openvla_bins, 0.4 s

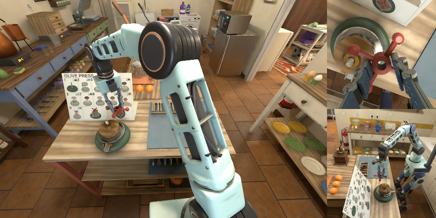R -238 -9 669, -1 72 70, 76 -45 47, 36. Base. Camera 658, 0 -72 -70

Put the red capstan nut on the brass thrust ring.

94 149 109 127 128 129 48 128 128 128
